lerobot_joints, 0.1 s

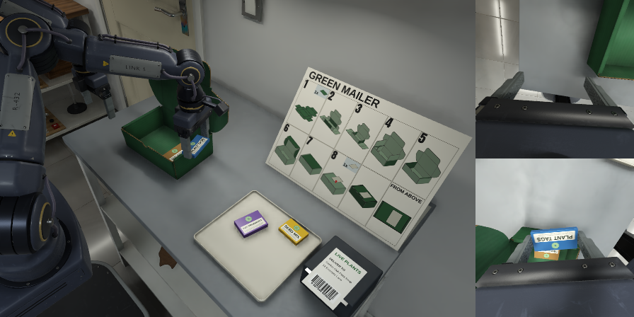R joints -53 70 -86 90 53 74 39, 506 -163 113, 0 -1 -100, -94 -33 1, 79. L joints -5 22 5 112 -28 54 34, 407 182 112, 0 1 -100, 10 -99 -1, 110. Torso joints 473. Base. Camera 89 -736 711, 52 52 -68, 71 -70 1
{"right_j1.pos": -53.4, "right_j2.pos": 70.0, "right_j3.pos": -85.6, "right_j4.pos": 89.9, "right_j5.pos": 52.5, "right_j6.pos": 74.4, "right_j7.pos": 39.0, "right_grip.pos": 72, "left_j1.pos": -5.3, "left_j2.pos": 21.8, "left_j3.pos": 5.3, "left_j4.pos": 112.0, "left_j5.pos": -27.7, "left_j6.pos": 53.6, "left_j7.pos": 34.2, "left_grip.pos": 100, "t1.pos": 472.7, "forward.pos": 0.0, "left.pos": 0.0, "turn_left.pos": 0.0}

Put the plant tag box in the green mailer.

{"right_j1.pos": -57.9, "right_j2.pos": 73.4, "right_j3.pos": -85.4, "right_j4.pos": 87.1, "right_j5.pos": 55.0, "right_j6.pos": 76.9, "right_j7.pos": 51.4, "right_grip.pos": 63, "left_j1.pos": -5.3, "left_j2.pos": 21.7, "left_j3.pos": 5.3, "left_j4.pos": 111.9, "left_j5.pos": -27.6, "left_j6.pos": 53.8, "left_j7.pos": 34.1, "left_grip.pos": 100, "t1.pos": 471.5, "forward.pos": 0.0, "left.pos": 0.0, "turn_left.pos": 0.0}
